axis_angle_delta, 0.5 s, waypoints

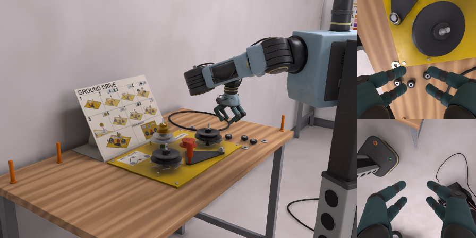R 365 -390 165, 0 0 -100, 76 -65 0, 39, tips 19 -28 131, 19 28 131, -19 28 131, -19 -28 131. L 450 140 103, 0 0 -100, 94 35 0, 33, tips 18 25 111, 19 -24 111, -19 -25 111, -19 24 111. Base. Camera -865 1004 608, 86 -41 -30, -42 -91 2

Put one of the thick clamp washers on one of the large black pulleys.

right position: 0.0 0.0 0.0; index: 0.0 0.0 0.0; middle: 0.0 0.0 0.0; ring: 0.0 -0.1 0.0
left position: -2.9 -16.1 -6.2; rotation: -0.04 -0.01 -1.00 11.5; gripper: 3.7; thumb: 0.0 0.2 0.1; index: 0.0 -0.3 0.1; middle: 0.0 -0.3 0.0; ring: 0.0 0.3 0.1
